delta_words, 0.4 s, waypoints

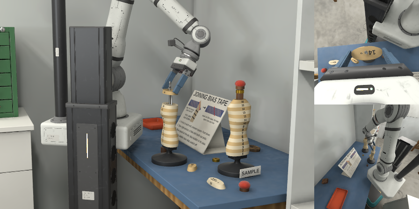R 52 216 1648, -50 85 -19, -35 0 94, 94. Base. Camera 495, 0 17 99, 100 -1 0

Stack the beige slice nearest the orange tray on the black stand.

R right 1 down 35 tipaway 0 close 10 B500500500
